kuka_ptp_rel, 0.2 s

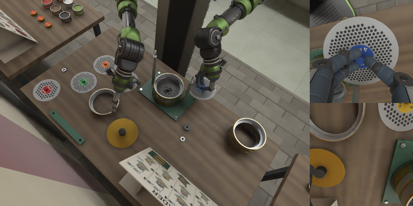R joints -28 -10 101 -26 -62 -134, 425 -83 103, -2 2 -100, -98 20 3, 126, tips 0 -85 140, 12 84 141, -12 84 141. L joints -23 -36 123 -40 -77 -100, 260 221 128, 0 1 -100, 62 79 1, 4, tips 0 12 146, 12 -8 147, -12 -9 147. Torso joints 751. Base. Camera 788 147 851, -45 -12 -89, -35 93 6

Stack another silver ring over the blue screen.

R: PTP_REL {A1 6.46, A2 0.15, A3 -2.82, A4 0.63, A5 4.06, A6 -1.60}
L: PTP_REL {A1 -12.72, A2 1.39, A3 0.76, A4 -0.06, A5 -8.05, A6 6.32}
L: GRIP(0.0)
